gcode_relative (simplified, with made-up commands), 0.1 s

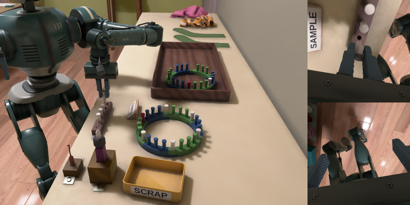R 294 -252 227, 0 0 -100, -28 -96 0, 110. L 380 89 87, 0 -1 -100, -69 -73 0, 14. Base. Camera 1136 -317 554, -65 56 -52, 65 76 0

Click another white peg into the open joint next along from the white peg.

T2 G91 G1 X2.3 Y15.3 Z11.6 A0.3 B0.3 C0.5 S0.3
